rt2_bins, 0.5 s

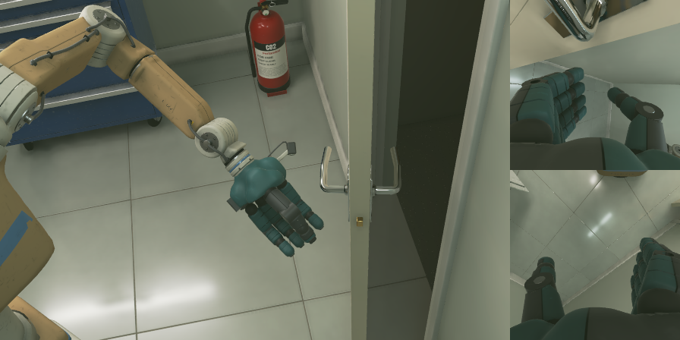R 662 -241 967, 0 0 -100, 0 100 0, 156, tips 0 -96 181, 43 93 184, 14 93 184, -14 93 184, -43 93 184. L 398 518 988, 85 -12 -52, 46 -32 83, 43, tips 0 39 180, 43 -30 183, 14 -30 183, -14 -30 183, -43 -30 183. Camera 891 -86 2162, -45 45 -77, 80 59 -12

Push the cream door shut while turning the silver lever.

0 128 128 128 128 128 128 0 128 128 128 128 128 128 128 128 128 128 128 128 128 128 128 97 168 142 109 93 191 191 128 131 130 128 124 129 128 124 129 128 124 129 128 124 129
